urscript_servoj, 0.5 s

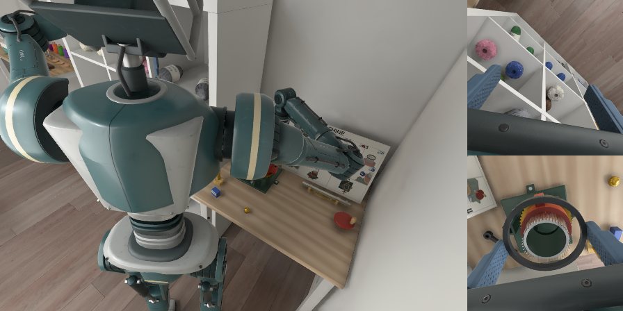R joints 31 60 -30 111 67 -103 -26, 404 -341 236, 0 0 -100, -87 50 1, 100. L joints 113 37 -98 83 107 -98 46, 510 204 457, 0 0 -100, 0 100 0, 110. Torso joints 503. Base. Camera -343 -182 801, 76 0 -65, 6 -100 6
servoj([0.5428, 1.0391, -0.5290, 1.9327, 1.1766, -1.7968, -0.4554]) # right
rq_move(23) # right
servoj([1.9731, 0.6533, -1.7149, 1.4507, 1.8743, -1.7114, 0.7960]) # left
rq_move(0) # left
set_torso([0.503])
set_base([0.000, 0.000, 0.0000])

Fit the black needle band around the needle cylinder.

servoj([0.5857, 0.8918, -0.6310, 1.8242, 1.0530, -1.7681, -0.4485]) # right
rq_move(46) # right
servoj([1.9722, 0.6540, -1.7149, 1.4499, 1.8744, -1.7108, 0.7945]) # left
